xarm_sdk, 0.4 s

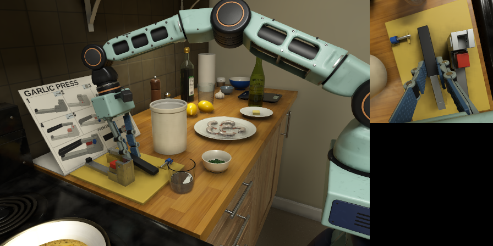R 596 146 58, -28 0 -96, 1 100 0, 23. Base. Camera 132 638 401, 46 -81 -36, -87 -49 -2
arm.set_servo_cartesian([595.8, 145.7, 57.6, -179.7, -16.3, 179.3])
arm.set_gripper_position(144)
base.move(0.0, 0.0, 0.0)

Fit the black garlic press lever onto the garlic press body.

arm.set_servo_cartesian([601.8, 150.7, 102.3, -179.5, -14.1, 197.4])
arm.set_gripper_position(91)
